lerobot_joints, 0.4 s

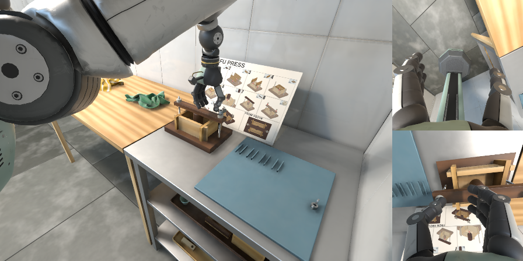R joints -19 117 4 98 -68 22 71, 436 -562 163, 0 -1 -100, 80 60 -1, 42, tips 0 -32 145, 23 28 146, 0 28 147, -23 28 146. L joints 118 8 -109 99 -71 25 -90, 486 -12 189, 0 0 -100, 0 -100 0, 126, tips 0 76 145, 23 -74 147, 0 -74 147, -23 -74 147. Torso joints 716. Base. Camera -194 -368 483, 81 -19 -55, -22 -98 0
{"right_j1.pos": -19.5, "right_j2.pos": 117.4, "right_j3.pos": 3.5, "right_j4.pos": 98.1, "right_j5.pos": -68.4, "right_j6.pos": 22.1, "right_j7.pos": 71.3, "right_grip.pos": 34, "right_thumb_x.pos": 0.0, "right_thumb_y.pos": -32.2, "right_thumb_z.pos": 145.2, "right_index_x.pos": 23.0, "right_index_y.pos": 27.6, "right_index_z.pos": 146.4, "right_middle_x.pos": 0.0, "right_middle_y.pos": 27.8, "right_middle_z.pos": 146.8, "right_ring_x.pos": -23.0, "right_ring_y.pos": 27.8, "right_ring_z.pos": 146.4, "left_j1.pos": 117.7, "left_j2.pos": 8.1, "left_j3.pos": -109.3, "left_j4.pos": 98.7, "left_j5.pos": -70.9, "left_j6.pos": 24.8, "left_j7.pos": -89.9, "left_grip.pos": 100, "left_thumb_x.pos": 0.0, "left_thumb_y.pos": 75.7, "left_thumb_z.pos": 144.9, "left_index_x.pos": 23.0, "left_index_y.pos": -74.0, "left_index_z.pos": 146.6, "left_middle_x.pos": 0.0, "left_middle_y.pos": -74.0, "left_middle_z.pos": 146.6, "left_ring_x.pos": -23.0, "left_ring_y.pos": -74.0, "left_ring_z.pos": 146.6, "t1.pos": 716.2, "forward.pos": 0.0, "left.pos": 0.0, "turn_left.pos": 0.0}

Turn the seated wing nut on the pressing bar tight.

{"right_j1.pos": -23.3, "right_j2.pos": 119.2, "right_j3.pos": 3.4, "right_j4.pos": 92.1, "right_j5.pos": -65.8, "right_j6.pos": 24.9, "right_j7.pos": 62.6, "right_grip.pos": 31, "right_thumb_x.pos": 0.0, "right_thumb_y.pos": -29.2, "right_thumb_z.pos": 144.2, "right_index_x.pos": 23.0, "right_index_y.pos": 27.8, "right_index_z.pos": 146.3, "right_middle_x.pos": 0.0, "right_middle_y.pos": 28.0, "right_middle_z.pos": 146.8, "right_ring_x.pos": -23.0, "right_ring_y.pos": 28.0, "right_ring_z.pos": 146.3, "left_j1.pos": 117.7, "left_j2.pos": 8.0, "left_j3.pos": -109.2, "left_j4.pos": 98.7, "left_j5.pos": -70.9, "left_j6.pos": 24.8, "left_j7.pos": -89.8, "left_grip.pos": 100, "left_thumb_x.pos": 0.0, "left_thumb_y.pos": 75.7, "left_thumb_z.pos": 144.9, "left_index_x.pos": 23.0, "left_index_y.pos": -74.0, "left_index_z.pos": 146.6, "left_middle_x.pos": 0.0, "left_middle_y.pos": -74.0, "left_middle_z.pos": 146.6, "left_ring_x.pos": -23.0, "left_ring_y.pos": -74.0, "left_ring_z.pos": 146.6, "t1.pos": 716.2, "forward.pos": 0.0, "left.pos": -0.1, "turn_left.pos": 0.0}
